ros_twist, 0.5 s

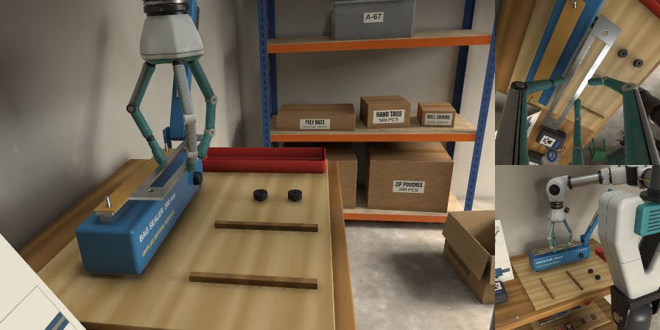R 550 15 146, 0 0 -100, -100 -1 0, 52, tips 0 -36 199, 26 16 199, -27 16 199. Base. Camera 351 551 349, 18 -91 -36, -98 -17 -6

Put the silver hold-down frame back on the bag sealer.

twist: {linear: {x: 0.103, y: -0.023, z: -0.025}, angular: {x: 0.00, y: 0.00, z: 0.00}}
gripper: {position: 0.038}
thumb: {thumb_x: 0.000, thumb_y: 0.000, thumb_z: 0.000}
index: {index_x: 0.000, index_y: 0.000, index_z: 0.000}
middle: {middle_x: 0.000, middle_y: 0.000, middle_z: 0.000}
cmd_vel: {linear: {x: 0.000, y: 0.000}, angular: {z: 0.000}}
